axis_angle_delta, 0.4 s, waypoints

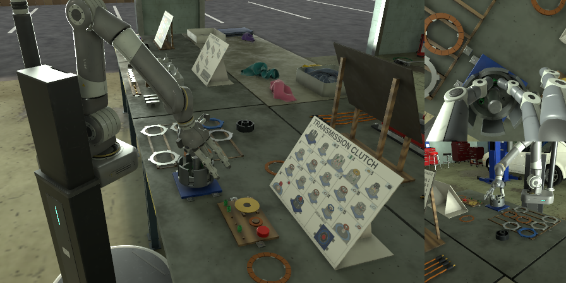R 262 -318 932, 33 -7 -94, -7 -100 5, 7, tips 0 -16 175, 30 100 175, 0 14 177, -30 95 176. Base. Camera -611 -1086 1601, 69 57 -45, 64 -77 0

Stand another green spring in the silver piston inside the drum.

position: 0.1 0.0 -0.1; gripper: 0.0; thumb: 0.0 0.6 -0.2; index: 0.0 0.0 0.0; middle: 0.0 -1.0 -0.4; ring: 0.0 0.0 0.0
base: 0.0 0.0 0.0
